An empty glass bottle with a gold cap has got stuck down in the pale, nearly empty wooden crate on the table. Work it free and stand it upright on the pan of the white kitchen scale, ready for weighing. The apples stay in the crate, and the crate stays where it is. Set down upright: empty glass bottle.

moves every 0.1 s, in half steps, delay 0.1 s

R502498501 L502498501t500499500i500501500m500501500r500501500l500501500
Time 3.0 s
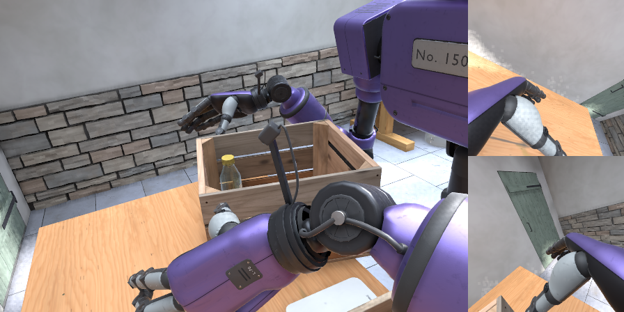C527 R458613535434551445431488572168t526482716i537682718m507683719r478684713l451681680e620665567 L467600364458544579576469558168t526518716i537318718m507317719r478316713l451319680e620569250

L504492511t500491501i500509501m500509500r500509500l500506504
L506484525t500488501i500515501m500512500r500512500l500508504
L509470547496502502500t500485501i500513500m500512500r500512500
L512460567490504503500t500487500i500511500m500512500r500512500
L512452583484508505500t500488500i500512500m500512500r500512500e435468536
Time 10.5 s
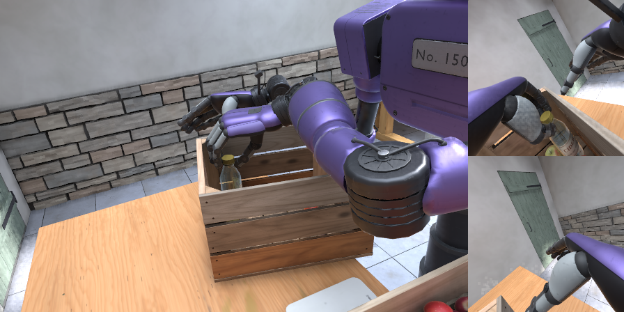C527 R458613535434551445431488572168t526481716i537682718m507683719r478684713l451681680e620665567 L485622490461591512591540489034t527448717i537387719m507389719r478392713l452389691e557570357

Lt501481495i500513497m501509497r500502500l500502500
hold
hold
Li499511497
L503494500
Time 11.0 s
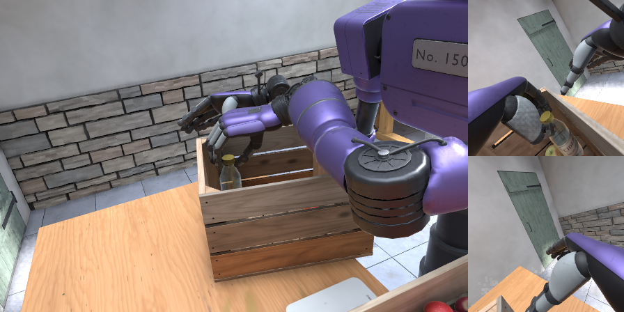C527 R458613535434551445431488572168t526481716i537682718m507683719r478684713l451681680e620665567 L485622490461591512591540489032t527448717i537389719m507390719r478394713l452391691e557570357

L503486500
L502472501t501479495i499511497m500509497r500501500l500501500
L503454502
L506434499500506500500e496470482
L505422496498516499500e496460459
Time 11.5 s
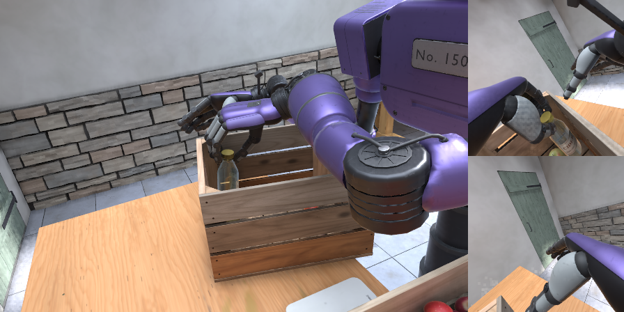C527 R458613535434551445431488572168t526481716i537682718m507683719r478684713l451681680e620665567 L485615490461591513591540489031t527448717i537391719m507391719r478395713l452392691e556568357

L503424492497526498500e497448438
L504436495498534496500e500434424
L502442494500536497500e504434420
L506442492501536496500e508442423
L507442490501536496500e513434424
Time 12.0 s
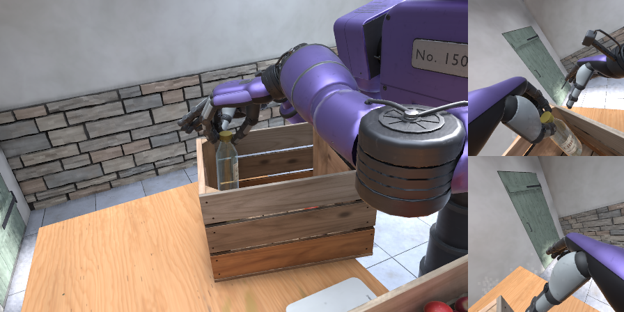C527 R458613535434551445431488572168t526481716i537682718m507683719r478684713l451681680e621665567 L486598489468593519585537463031t527448717i537391719m507391719r478395713l452392691e556550344

L507440490501536496500e514434435
L507442490502536494500e515454438
L504440488504536495500e516472447
L507436485502534497500e512494454
L509426482504532498500e509508462
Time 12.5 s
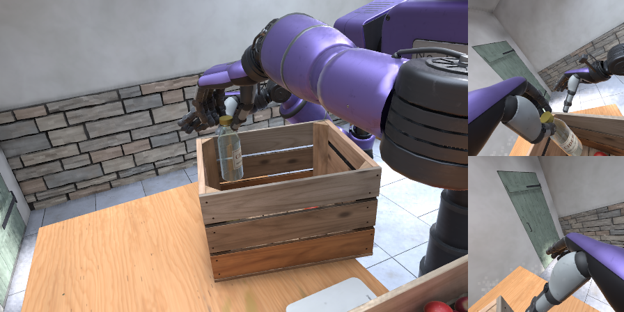C527 R458613535433551445431488572168t526481716i537682718m507683719r478684713l451681680e620665567 L487584487481595525568531434031t527448717i537390719m507391719r478395713l452392691e559532331

L518420473504522498500e508502466
L524408465504510498500e514486458
L535406454e520470450
L542410444
L547422435
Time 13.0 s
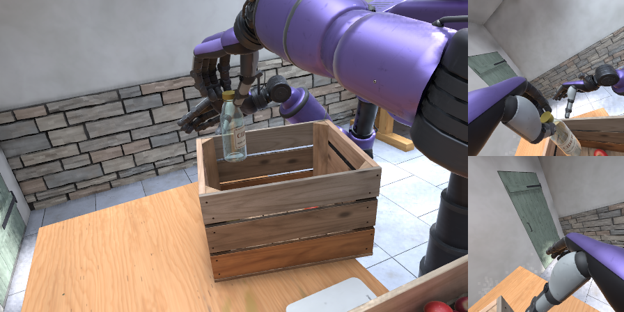C527 R458613535434551445431488572168t526481716i537682718m507683719r478684713l451681680e620665567 L494562478485594529558532426031t527448717i537390719m507391719r478395713l452392691e563524320

L547438425
L550450418
L554462413e538506421
L558474411e541506423
L556484410e544514423
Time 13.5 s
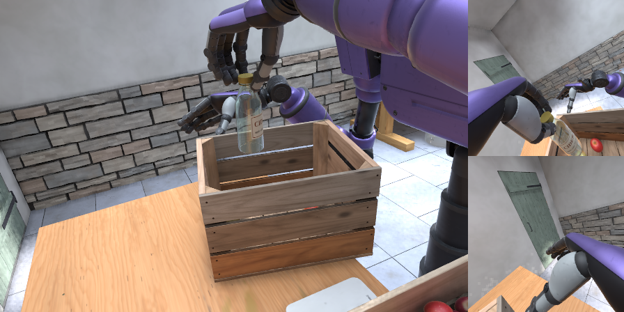C527 R458613535434551445431488571168t526481716i537682718m507683719r478684713l451681680e620665567 L507548456483594531559534427031t527447717i537390719m507391719r478395713l452392691e573519299

L556490407e547522422
L554496406e549530422
L554498406e554532423
L556500407e557528428
L556500407
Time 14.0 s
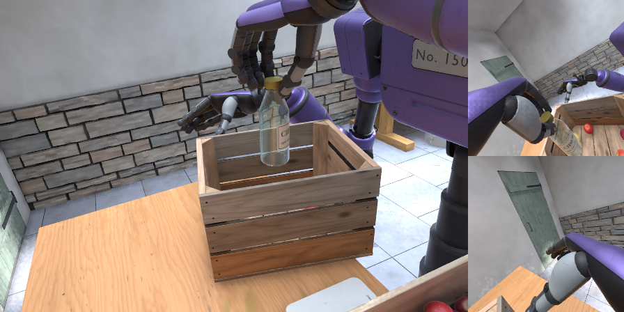C527 R458613535434551445431488571168t526481716i537682718m507683719r478684713l451681680e620665567 L521546431483594531559535427031t527447717i537390719m507391719r478395713l452392691e589521275

L556498407t500480494
L554498406
L554500406e569532442
L555504408e574528446
L555508408
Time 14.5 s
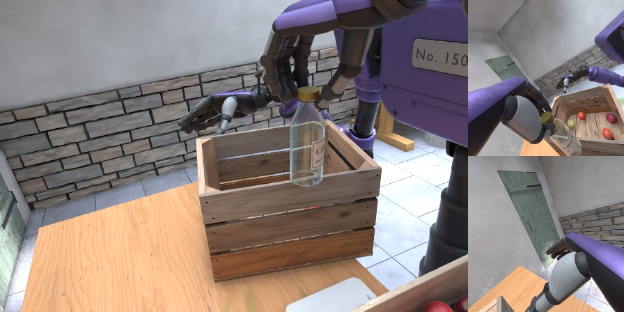C527 R458613535434551445431488571168t526481716i537682718m507683719r478684713l451681680e621664567 L536546405483594531558535427031t526447717i537390719m507391719r478395713l452392691e611529255

L552524412
L549542416
L542562429e571554466
L534580443e562554475
L524594458e549558482
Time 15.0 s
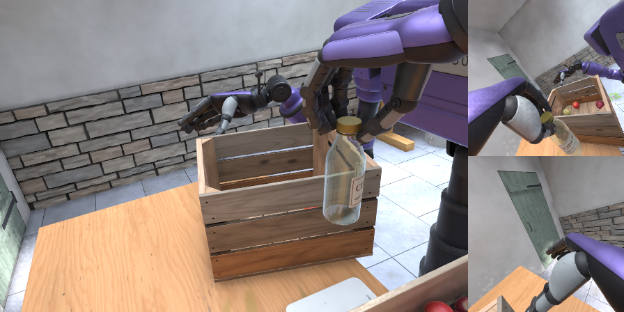C527 R458613535434551445431488571168t526481716i537682718m507683719r478684713l451681680e621664567 L548557383483594531558534426030t526447717i537390719m507391719r478395713l452392691e638540240

L516604472e537554488
L511604483
L509604492
L504604498
L503604500
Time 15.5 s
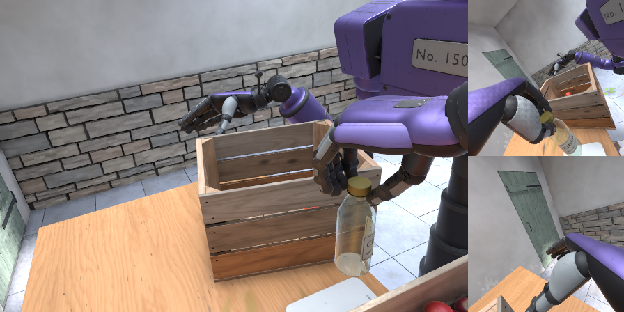C527 R458613535434551445431488572168t526481716i537682718m507683719r478684713l451681680e620665567 L551586377485594530559533426030t526447717i537391719m507391719r478395713l452392691e652554236

L503602500e506548502
L503600500e505544504
L502588501e501542506
L502570501
L504548501
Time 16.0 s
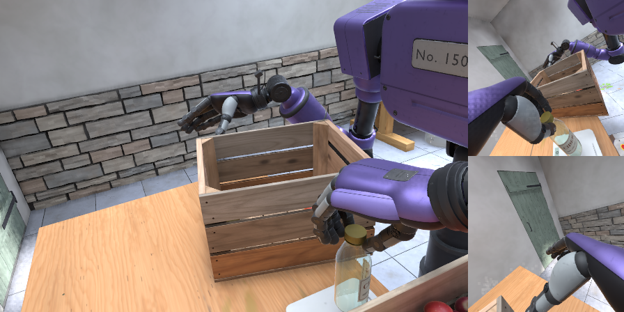C527 R458613535434551445431488572168t526481716i537682718m507683719r478684713l451681680e620665567 L551613377486595530559532426030t526447717i537390719m507391719r478395713l452392691e656566236

L504528501
L503512500
hold
hold
hold
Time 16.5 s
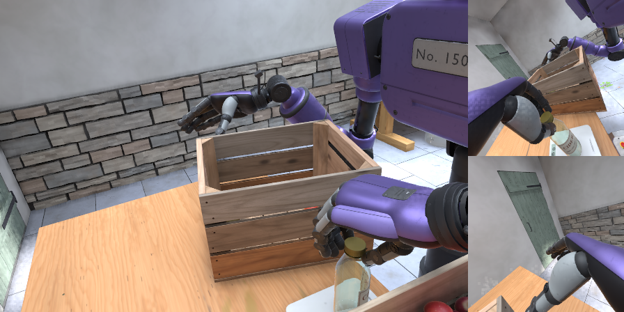C527 R458613535434551445431488572168t526481716i537682718m507683719r478684713l451681680e620665567 L551620377486595529559532426030t526447717i537390719m507391719r478395713l452392691e657569236

L502498501497500500500
L500502503
L502506504496500499500
L503506502496500499500
L503504502
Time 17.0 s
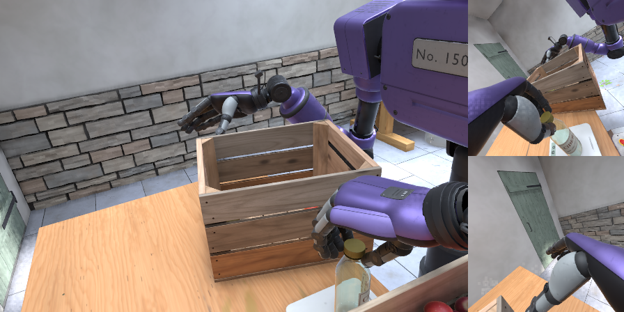C527 R458613535434551445431488572168t526481716i537682718m507683719r478684713l451681680e620665567 L551621377486595527559530425030t526447717i537390719m507391719r478395713l452392691e656569237

L503504502
L503504502
L502504501
L502506501
L503496502
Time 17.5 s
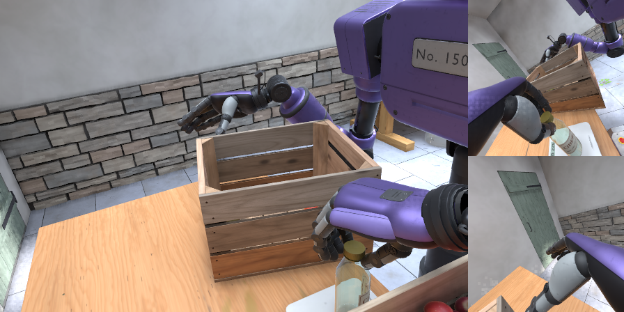C527 R458613535434551445431488572168t526481716i537682718m507683719r478684713l451681680e620665567 L551622377486595527559530425030t526447717i537390719m507391719r478395713l452392691e655570237

hold
R502498501
hold
Lt499481495m501510497
hold
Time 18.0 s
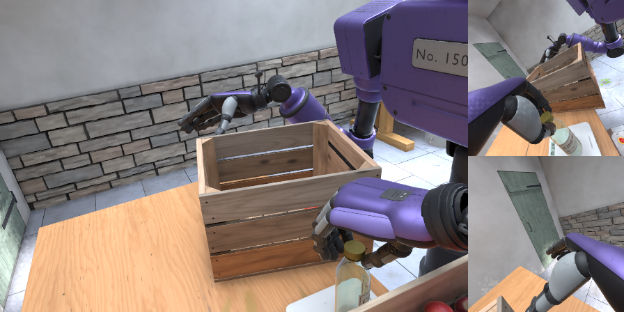C527 R458613535434551445431488572168t526481716i537682718m507683719r478684713l451681680e620665567 L551622377486595526559529425030t526447717i537390719m507391719r478395713l452392691e655570237

L502498501t500490498i500505499m501505498
Lt501500500i500499500m500500499
Lt501501500i500498500m500498500r500498500l500498500
Lt500502500i500497500m500497500r500497500l500497500
Lt500503500i500496500m500497500r500495500l500495500
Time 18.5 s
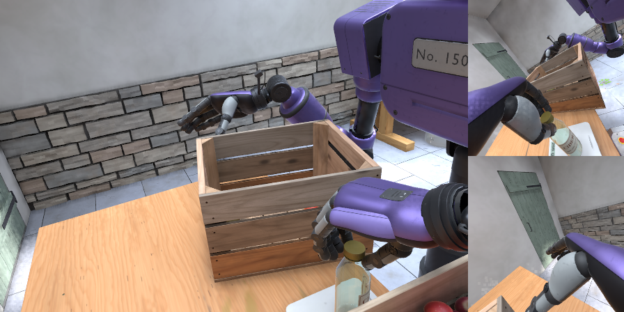C527 R458613535434551445431488572168t526481716i537682718m507683719r478684713l451681680e620665567 L551622377486595526559529425034t526449718i537389719m507389719r478395713l452391691e655570237

Lt500507500i500492500m500491500r500488500l500488500
Lt500517500i500485501m500484500r500487500l501483500
Lt500516500m500486500r500486500l501483500
Lt500507500i500492500r500488500l500489500
hold
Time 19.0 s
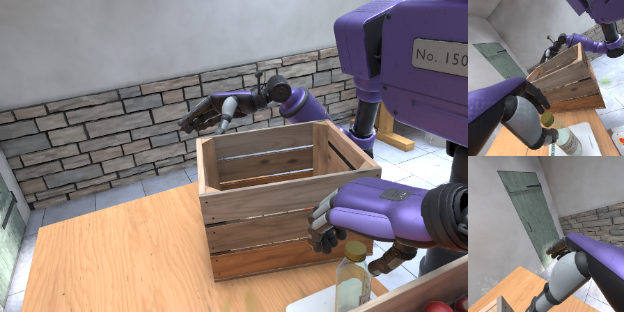C527 R458613535434551445431488572168t526481716i537682718m507683719r478684713l451681680e620665567 L551622377486595527559529425066t526465718i537374720m507373720r478378713l452372692e655570237

hold
hold
L503490502
L503476502
L503456500
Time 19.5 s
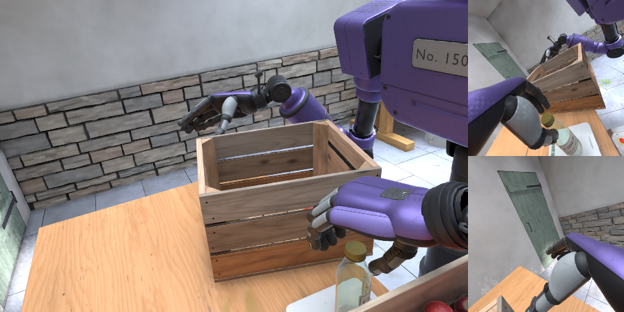C527 R458613535434551445431488572168t526481716i537682718m507683719r478684713l451681680e620665567 L551621377486595527559529425069t526466718i537371719m507371720r478370713l452367692e655570237

L503436500
L508422496498500499500
L515416487
L521416479e510462493
L525424474e518466493
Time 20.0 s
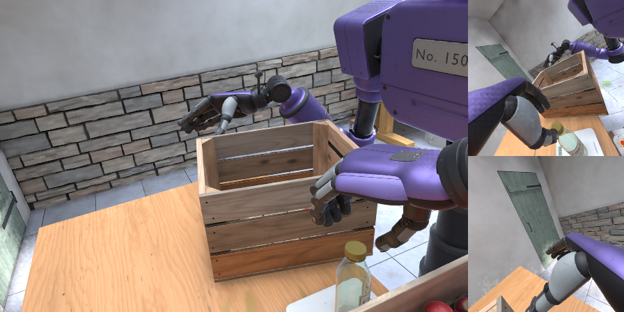C527 R458613535434551445431488572168t526481716i537682718m507683719r478684713l451681680e620665567 L553602374486596526559529425069t526466718i537371719m507371720r478370713l452367692e655562236

L524440475e516478495
L516456482e507488498
L510470490
hold
L503498500
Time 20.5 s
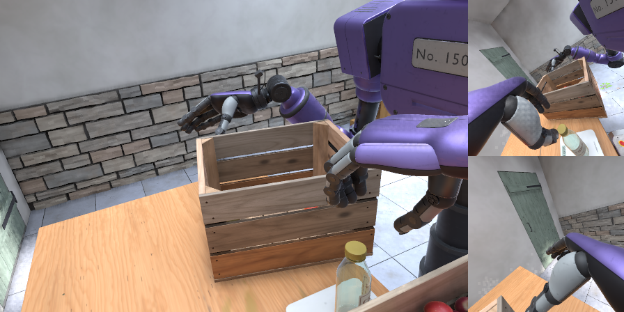C527 R458613535434551445431488572168t526481716i537682718m507683719r478684713l451681680e620665567 L557590369485595526559530425069t526466718i537371719m507371720r478370713l452367692e663554234

hold
hold
hold
hold
hold
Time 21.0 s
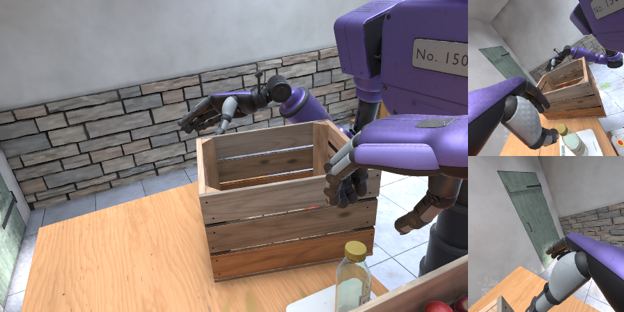C527 R458613535434551445431488572168t526481716i537682718m507683719r478684713l451681680e620665567 L557590369487596526559529425069t526466718i537371719m507371720r478370713l452367692e662554234

hold
hold
hold
hold
hold
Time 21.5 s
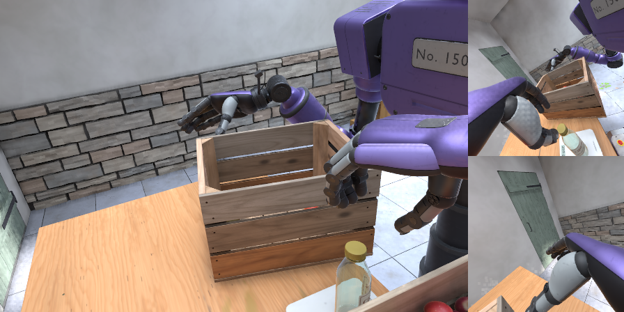C527 R458613535434551445431488572168t526481716i537682718m507683719r478684713l451681680e620665567 L557590369487596526559529425069t526466718i537371719m507371720r478370713l452367692e662554234

hold
hold
hold
hold
hold
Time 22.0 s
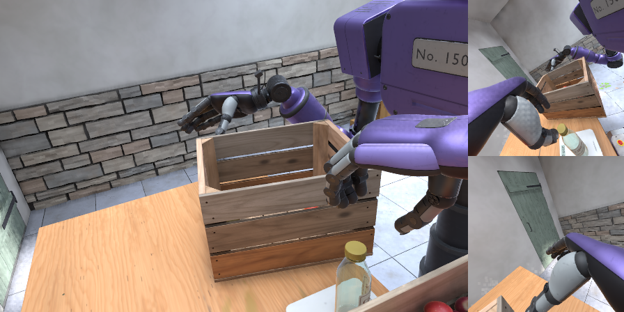C527 R458613535434551445431488572168t526481716i537682718m507683719r478684713l451681680e620665567 L557590369487596526559529425069t526466718i537371719m507371720r478370713l452367692e662554234

done
